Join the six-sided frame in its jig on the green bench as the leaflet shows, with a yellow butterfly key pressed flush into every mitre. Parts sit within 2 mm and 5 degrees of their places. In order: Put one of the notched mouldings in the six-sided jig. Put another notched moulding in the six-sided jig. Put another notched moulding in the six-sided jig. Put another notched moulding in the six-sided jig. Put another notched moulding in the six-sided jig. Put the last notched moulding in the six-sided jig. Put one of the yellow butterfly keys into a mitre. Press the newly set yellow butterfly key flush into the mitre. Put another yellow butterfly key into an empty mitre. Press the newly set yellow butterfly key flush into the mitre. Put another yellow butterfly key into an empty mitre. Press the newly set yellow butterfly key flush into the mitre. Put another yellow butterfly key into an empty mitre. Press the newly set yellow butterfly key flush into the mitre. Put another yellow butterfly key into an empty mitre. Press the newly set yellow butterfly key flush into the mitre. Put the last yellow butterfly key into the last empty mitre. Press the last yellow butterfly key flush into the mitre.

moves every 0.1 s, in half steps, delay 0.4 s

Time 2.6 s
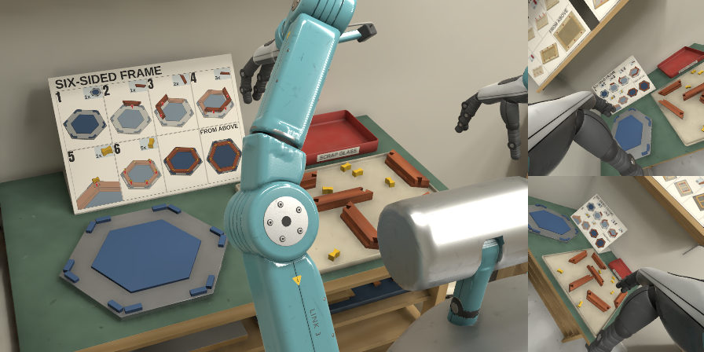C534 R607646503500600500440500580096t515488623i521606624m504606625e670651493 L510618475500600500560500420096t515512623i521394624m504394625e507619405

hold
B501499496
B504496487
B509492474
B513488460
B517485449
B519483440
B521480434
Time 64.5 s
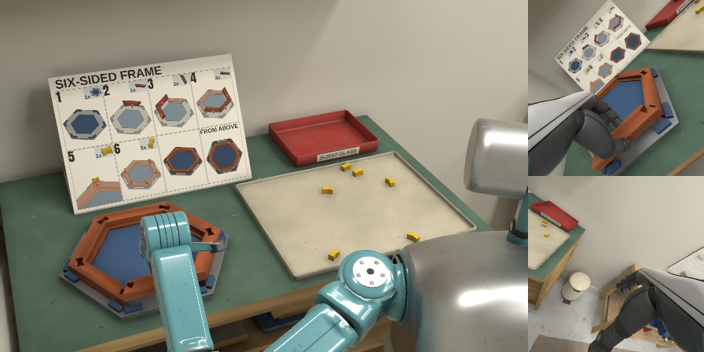C534 R690646509500600500497500600096t515488623i521606624m504606625e735651465 L461705474498600506538507408023t515473624i521435625m505435626e494695392

L496514509
L496512507
L499514504
L500510498
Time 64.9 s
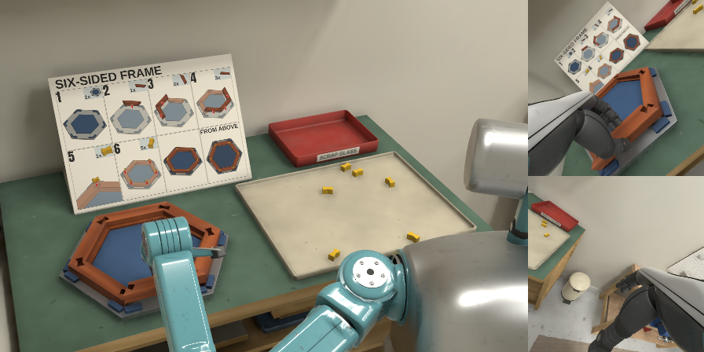C534 R690646509500600500497500600096t515488623i521606624m504606625e735651465 L462707474496600508536509407023t515473624i521435625m505435626e495697391

L501506496
L500506498496500499500
L500508502491500496500
L500508502489500496500
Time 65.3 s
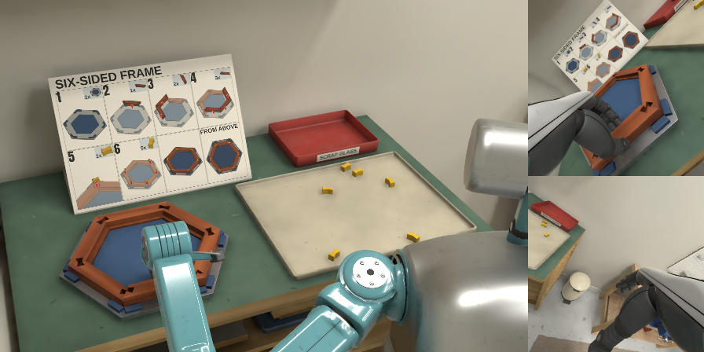C534 R690646509500600500497500600096t515488623i521606624m504606625e735651465 L461710476496600508536509407023t515473624i521435625m505435626e496697391

L500506502491500496500e487494512
L500504502
hold
hold
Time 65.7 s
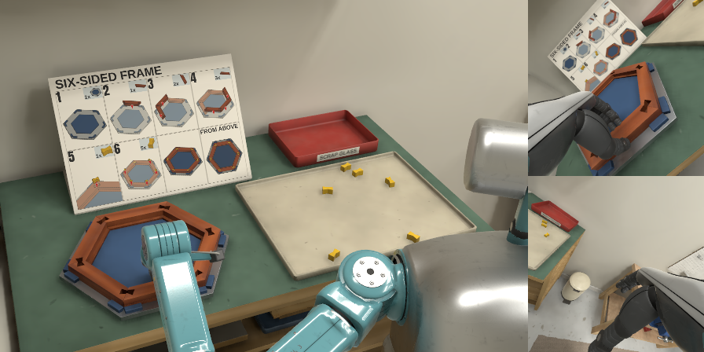C534 R690646509500600500497500600096t515488623i521606624m504606625e735651465 L461711476498600504537505407023t515473624i521435625m505435626e495697392

L500500500t502487497i500508498m500505498
Lt500501500i500501500m500501500
Li500499500m500499500
L500500500t500501500i500498500m500498500
Lt500501500i500498500m500498500
L500496500t500502500i500497500m500497500
L500476500t500508500i500493500m500492500
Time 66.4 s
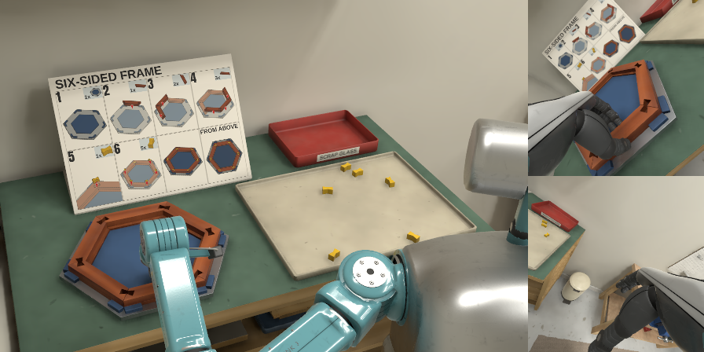C534 R690646509500600500497500600096t515488623i521606624m504606625e735651465 L461712476499600501537502407026t516475624i521434626m505434626e493696393

L500452500t500506500
L500440500t500503500m500495499
L500444500
L500466500
hold
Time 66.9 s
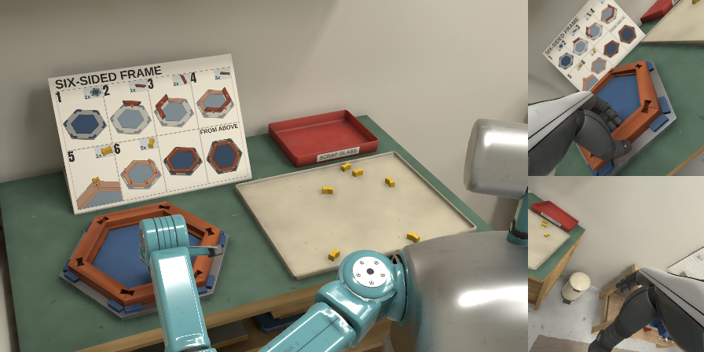C534 R690646509500600500497500600096t515488623i521606624m504606625e735651466 L461710476499600501537501407033t515478624i521430626m505430626e493695394

hold
hold
L500500500t500501500i500498500m500501500
Lt500507501i499490501m500509497
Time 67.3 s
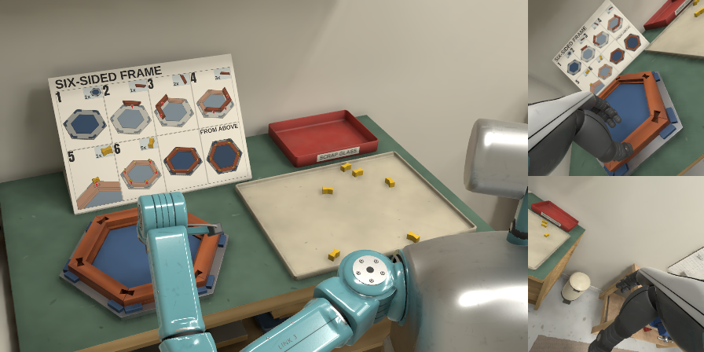C534 R690646509500600500497500600096t515488623i521606624m504606625e735651465 L461699476499600501537502407041t515481624i521426626m505425625e490690396

Lt500518501i497480501m500524479
Lt500525500i495474499m501530459
Lt500524498i496480497m502521459
Li497489497m501507475
Lm500502491
Lm500500495
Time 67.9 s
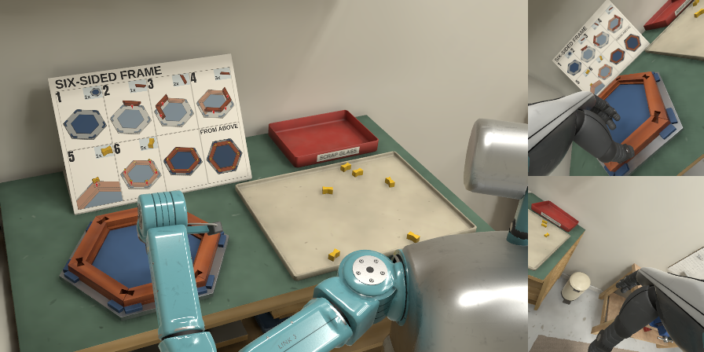C534 R690646509500600500497500600096t515488623i521606624m504606625e735651466 L461699476499600501537501407047t515488625i520415627m504437619e490690396

Li500499500m500499495
hold
Lt500496501i500505501
L505500505500502500500t500489502i500512502e497506503
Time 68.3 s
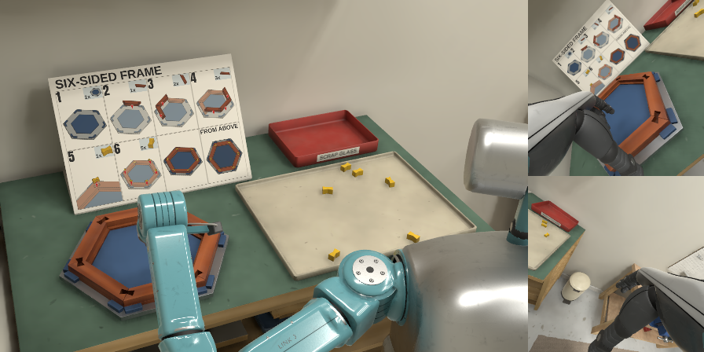C534 R690646509500600500497500600096t515488623i521606624m504606625e735651465 L461699476499600501537501407070t515511623i515395624m506457579e490690396

L513500515500504500500t500484501i500511501e491504512
L530500531500512500500t500487500i500512500
L549500547500518500500t500490500i500512500
L564500563500524500500t500490500i500512500
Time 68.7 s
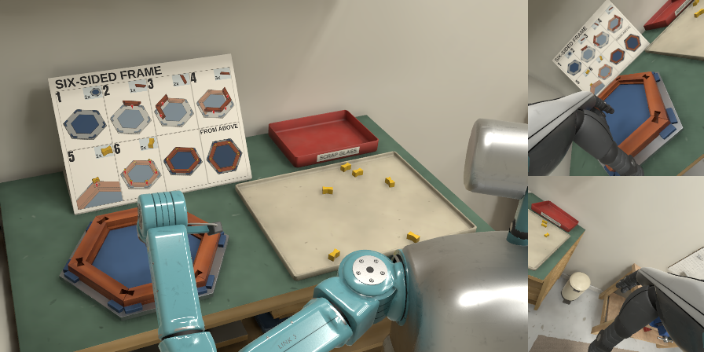C534 R690646509500600500497500600096t515488623i521606624m504606625e735651465 L461699476499600501537501407070t515511623i515396624m506456574e490690396

L572500575500528500500t500486500i500513500
L577500578500530500500t500488500i500512500e465484560
L579500578500530498500t500490500i500505500e465484568
L579500578500530498500t500497500i500505500e466484574
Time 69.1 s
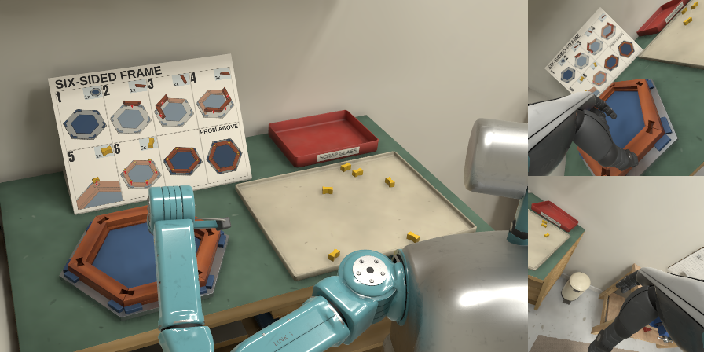C534 R690646509500600500497500600096t515488623i521606624m504606625e735651465 L467699482499600501529502404046t516495624i515412625m506456574e487690399

L579500580500530500500t500498500
L579500578500530500500t500501500i500501500
L579502578500530498500t500492499i500508499m500500499
L579500580500530498500t500498500i500501500m500500501
